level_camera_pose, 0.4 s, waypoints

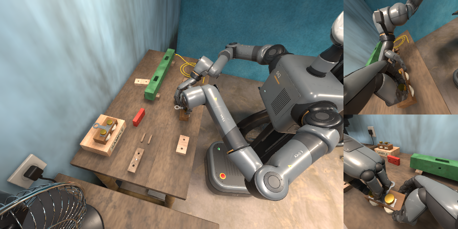R 114 645 605, 10 82 -57, -99 15 3, 43, tips 16 17 123, 26 76 125, 6 76 124, -14 43 56. L 119 618 527, 0 100 0, 4 0 -100, 17, tips 17 -30 123, 25 -63 124, 6 -63 125, -13 -41 65. Base. Camera 674, 5 78 62, 100 -6 0
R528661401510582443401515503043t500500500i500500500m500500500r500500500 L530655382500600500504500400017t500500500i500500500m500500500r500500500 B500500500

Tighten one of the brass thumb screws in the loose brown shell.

R528661401510582443401515503028t504524495i500490499m499487496 L530654382500600500546500411026t500505500i500496501m500496500r500500501
